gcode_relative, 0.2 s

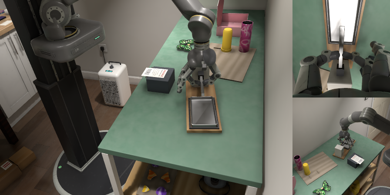R 632 200 95, 3 -1 -100, -89 -46 -2, 6, tips 0 -16 157, 30 95 176, 0 13 160, -30 95 176. Base. Camera 1007 -662 750, -50 62 -60, 82 56 -10

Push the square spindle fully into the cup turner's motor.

G91 G1 X-3.3 Y4.3 Z-0.2 A0.0 B0.0 C0.0 S0.0
